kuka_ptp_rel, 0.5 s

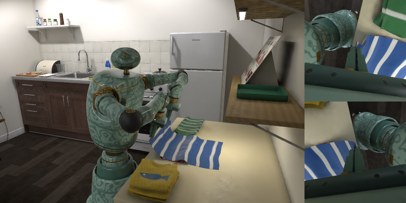R joints 100 43 -87 133 140 -112 38, 331 -143 889, -25 0 -97, -97 1 25, 2. L joints 111 41 -97 132 137 -101 30, 336 138 890, -24 -1 -97, 97 0 -24, 2. Torso joints 216. Base. Camera 728 -1173 1392, -34 90 -27, 94 35 -2

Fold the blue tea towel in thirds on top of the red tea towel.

R: PTP_REL {A1 -1.43, A2 0.14, A3 -0.57, A4 1.36, A5 -2.24, A6 0.87, A7 0.62}
R: GRIP(0.0)
L: PTP_REL {A1 -1.04, A2 -0.12, A3 -0.72, A4 1.43, A5 -2.15, A6 0.88, A7 1.24}
L: GRIP(1.1)
